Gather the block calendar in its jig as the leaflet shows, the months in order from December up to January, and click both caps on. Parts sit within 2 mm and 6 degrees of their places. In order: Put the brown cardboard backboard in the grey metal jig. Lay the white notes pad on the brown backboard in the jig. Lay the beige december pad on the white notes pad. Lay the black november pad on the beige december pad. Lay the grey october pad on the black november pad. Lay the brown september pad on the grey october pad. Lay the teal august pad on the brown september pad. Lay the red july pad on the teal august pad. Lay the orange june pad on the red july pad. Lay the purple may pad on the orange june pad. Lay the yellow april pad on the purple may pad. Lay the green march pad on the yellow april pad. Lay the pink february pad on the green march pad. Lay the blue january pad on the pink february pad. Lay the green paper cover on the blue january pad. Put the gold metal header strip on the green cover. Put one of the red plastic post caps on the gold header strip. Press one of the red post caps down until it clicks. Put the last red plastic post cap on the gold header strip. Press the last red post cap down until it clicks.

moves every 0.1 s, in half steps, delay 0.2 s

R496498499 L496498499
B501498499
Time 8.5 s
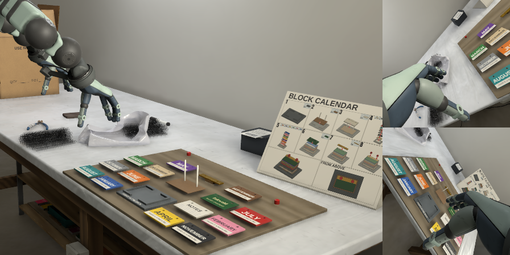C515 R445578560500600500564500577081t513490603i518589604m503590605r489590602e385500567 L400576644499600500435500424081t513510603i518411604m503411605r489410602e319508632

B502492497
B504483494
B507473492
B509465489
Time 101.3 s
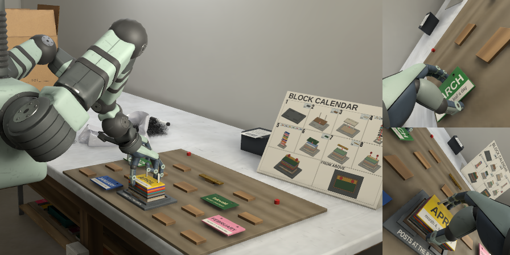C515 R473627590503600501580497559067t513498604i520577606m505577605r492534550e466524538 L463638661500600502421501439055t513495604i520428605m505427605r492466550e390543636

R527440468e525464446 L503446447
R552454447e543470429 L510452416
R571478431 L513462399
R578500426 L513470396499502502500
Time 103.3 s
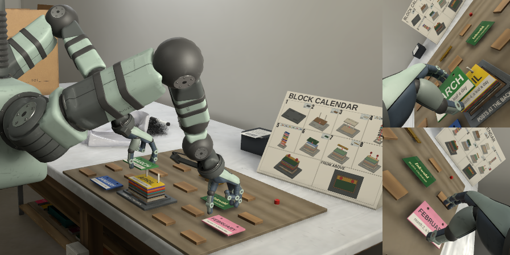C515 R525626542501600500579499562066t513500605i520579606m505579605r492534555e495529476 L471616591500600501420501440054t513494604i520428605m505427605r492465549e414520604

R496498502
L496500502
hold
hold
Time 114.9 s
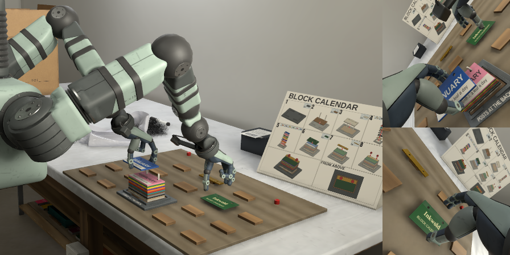C515 R524626580501600501579499561066t512500604i520579605m506579605r492534555e491530513 L471616591500600502420501440055t513495604i520428605m505428605r492465549e414520604

L520504478
L521508473
L516508477
L508508486
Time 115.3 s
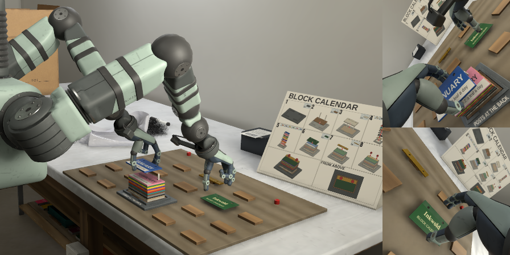C515 R524626580501600501579499561066t512500604i520579605m506579605r492534555e491530513 L473617589500600502420501440055t513495604i520428605m505428605r492465549e416521601

L501508496
L497512500
L497514500
L497520500
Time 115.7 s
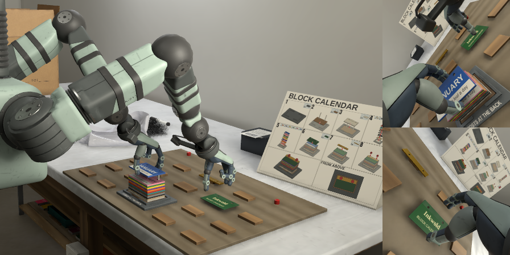C515 R524626580501600501579499561066t512500604i520579605m506579605r492534555e491530513 L476619585500600502420501440055t513495604i520428605m505428605r492465549e419523599

L497522500t501494500i499504500
L497518500t500498500i500501500m500501500
L494510501t500501500i500499500m500499500
hold
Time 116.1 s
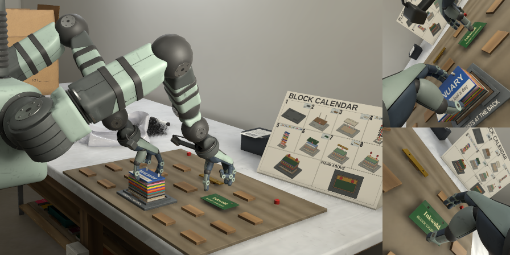C515 R524626580501600501579499561066t512500604i520579605m506579605r492534555e491530513 L476623586500600502420501440055t513495604i520428605m505428605r492465549e421525598

Lt500501500i500499500m500499500
Lt500501500i500499500m500499500
Lt500503500i500497500m500497500
Lt500505500i500495500m500495500r500501502
Lt500503500m500496500r500501504
Lr500501504
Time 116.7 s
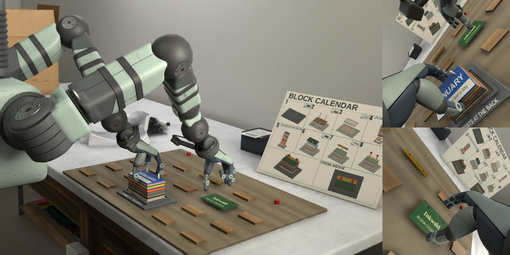C515 R524626580501600501579499561066t512500604i520579605m506579605r492534555e491530513 L475624586500600502420501440059t513497604i520426605m505425605r492465549e422526599

L497498500r500500504
hold
hold
L498472503
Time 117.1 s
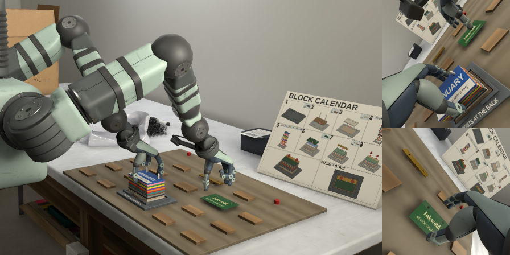C515 R524626580501600501579499561066t512500604i520579605m506579605r492534555e491530513 L475624586500600502420501440066t513500604i520421605m505422605r492466554e422526599

L499448514t500497500i500503500m500502500
L501452547t500494500i500506500m500505500
L504470579t500491500i500510500m500509500e456496560
L506488599t500489500i500511500m500511500e459512569
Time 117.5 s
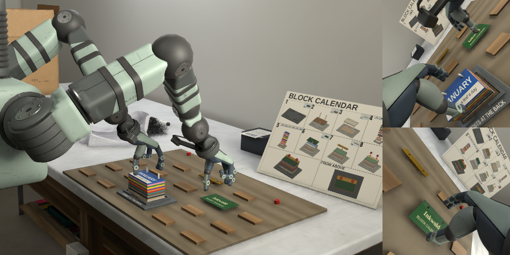C515 R524626580501600501579499561066t512500604i520579605m506579605r492534555e491530513 L476618588501600502420501440064t513499604i520423605m505422605r492466555e419523599

L507502607501500498500t500488500i500511500m500511500
L507508607t500493500i500504500m500508500
L507512605500500497500t500499500m500501500
L507512605i500501500m500501500
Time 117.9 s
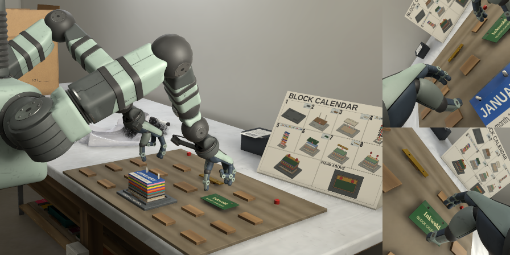C515 R524626580501600501579499561066t512500604i520579605m506579605r492534555e491530513 L477616606501600502420502440042t513488604i520434605m505433605r492466555e410523612

L507514605502498497500t500498500i500505500m500503500
L508514603t500496500m500505500
L508514603t500495500
L507512605501500498500t500498500i499501500m500501500
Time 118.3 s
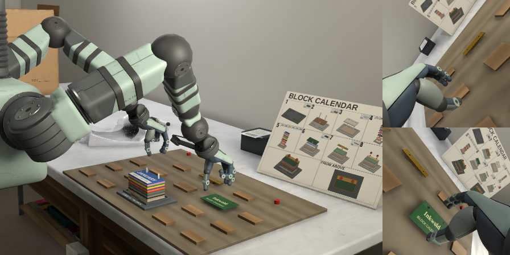C515 R524626580501600501579499561066t512500604i520579605m506579605r492534555e491530513 L479619629502600502421503439037t513486604i520437605m505437605r492466555e404528622

L507512605t500498500m500501500r500500499
L509512606502500497500r500500501
L510514604i500501500r499500500
L508514600r500500501
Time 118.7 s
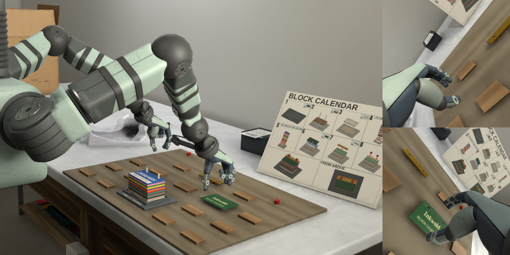C515 R524626580501600501579499561066t512500604i520579605m506579605r492534555e491530513 L482623654502600503421504439029t513482604i520440605m505440605r492466555e402535627

L507512595501500496500
L505508575m500499500
R500502497 L502504555501500498500t499500500i500499500
R503522500 L502500527
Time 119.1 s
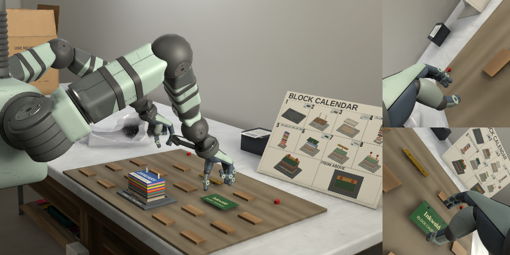C515 R524626580501600501579499561066t512500604i520579605m506579605r492534555e491530513 L484625672504600504421505439028t513481604i520441605m505441605r492466555e404545630

R507544501
R506552499
R502542501 L498498499
R498530499
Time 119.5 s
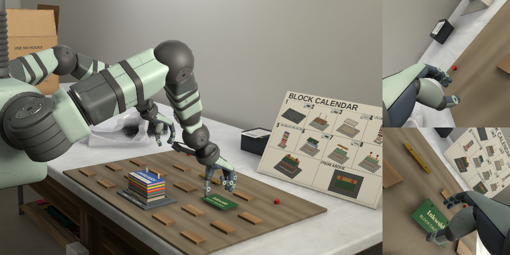C515 R525632581501600501579499561066t512500604i520579605m506579605r492534555e492534515 L485626680504600504421506439029t512481604i520440605m505440605r492466556e406549630

R498520499 L497498498
hold
hold
hold
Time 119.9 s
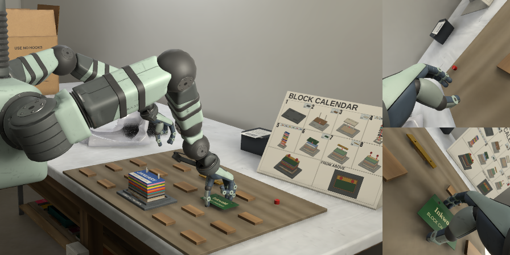C515 R525638581501600501579498561066t512500604i520579605m505578605r492534555e493538517 L484626680505600504421506439029t512481604i520440605m505440605r492466556e406549630

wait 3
L500498497
hold
Rt501501500 L500500497
hold
hold
R498498496t500503500i500498500m500499500
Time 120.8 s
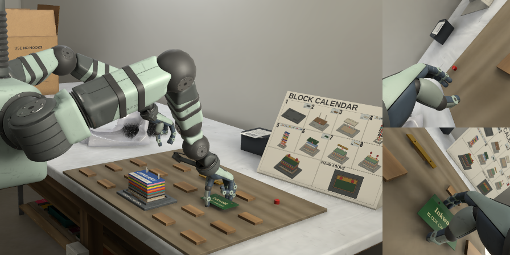C515 R525638581501600501579498561066t512500604i520579605m505578605r492534555e493539517 L485626680505600504421506439029t512481604i520440605m505440605r492466556e406550630

R500494497t500506500i500495500m500495500
R498494499
R498494499t500506500i500495500m500495500
Rt500505500i500495500m500495500
Rt500501500i500499500m500495500
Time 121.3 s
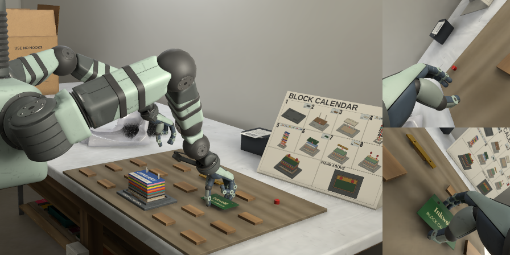C515 R525637581501600501579499561060t513503604i520575605m505576605r492534555e493538517 L485627680504600504421506439029t512481604i520440605m505440605r492466556e406550630

Rt500503500i500499500m500499500
Rm500501500r500500499
hold
Rr500500498
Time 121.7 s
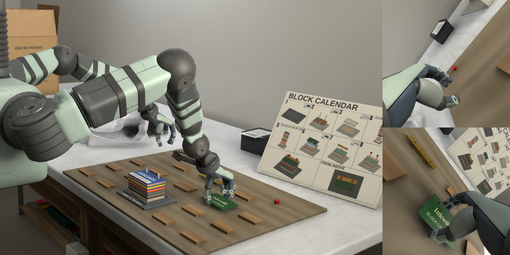C515 R525637581501600501579499561056t513504604i520573605m505572605r492534555e493538517 L485627680505600504421506439029t512481604i520440605m505440605r492466556e406550630

R498494499
R494474498
R487452497
R460440499e485460486
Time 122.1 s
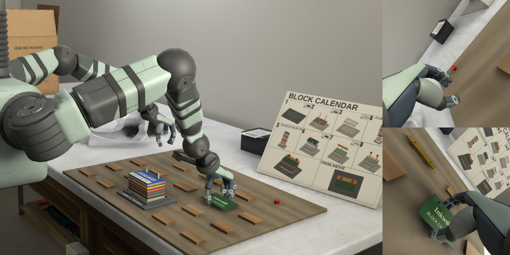C515 R525637581501600501579499561056t512505604i520574605m505574605r492534554e493538517 L485627680505600504421506439029t512481604i520440605m505440605r492466556e406550630

R432436500
R412438499
R406444500
R400458501500502500500
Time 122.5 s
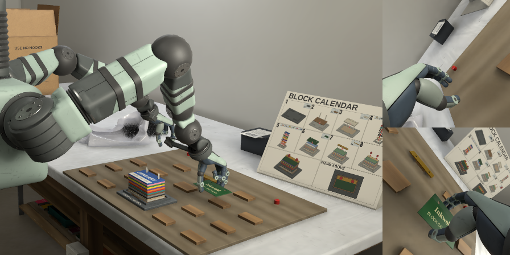C515 R520627581501600501579498561056t512505604i520574605m505574605r492534553e490529514 L485627680504600504421506439029t512481604i520440605m505440605r492466556e406550630

R398470501
R395484501
R398492501
R416498500
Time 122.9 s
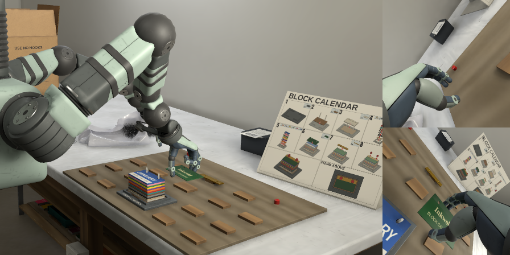C515 R497616582501600502579498561056t512505604i520574605m505574605r492534553e481519517 L485627680505600504421506439029t512481604i520440605m505440605r492466556e406550630

R442500500
R470500499500500500500
R490500497
hold
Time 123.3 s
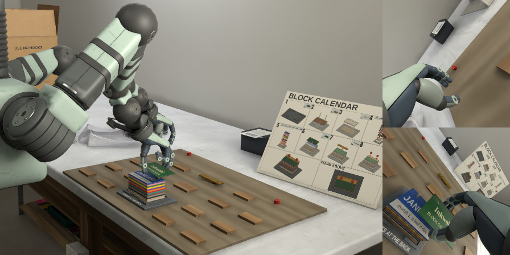C515 R479615582501600502579498561056t512505604i520574605m505574605r492534553e471516524 L484627680505600504421506439029t512481604i520440605m505440605r492466556e406550630

hold
hold
hold
R488500516495498496500
R475502532493498492500
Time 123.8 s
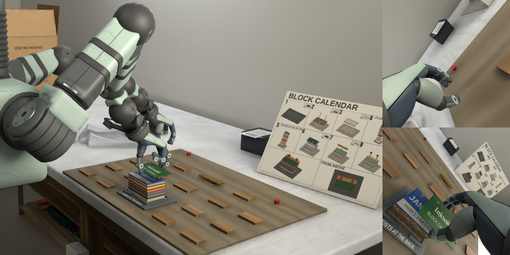C515 R478616582501600502579498561056t512505604i520574605m505574605r492534553e470515525 L485627680505600504421506439029t512481604i520440605m505440605r492466556e406550630

R470506535495500493500
R477508526
R489510511500500500500
R497510500
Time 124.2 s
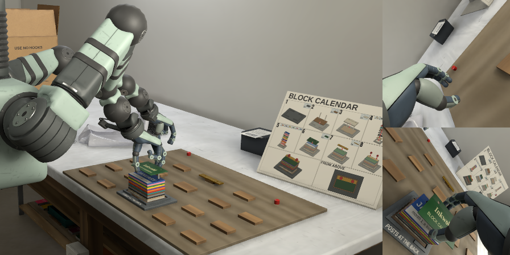C515 R475616587505600498579497562056t512505604i520574605m505574605r492534553e465517531 L485627680505600504421506439029t512481604i520440605m505440605r492466556e406550630

R501512496
R500512497
R498514499
R498516499t501502500m500499500
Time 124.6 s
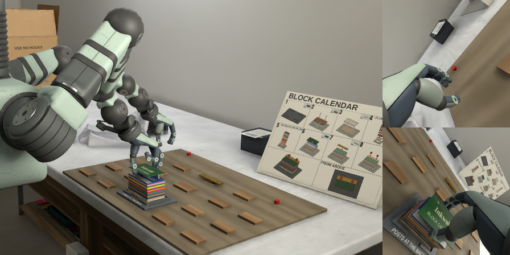C515 R473619589505600498579497562056t512505604i520574605m505574605r492534553e464519534 L485627680505600504421506439029t512481604i520440605m505440605r492466556e406550630

R497512498t500501500i500499500
R497508498t500499500i500501500m500501500e508512506
hold
Rt500499500i500501500m500502500
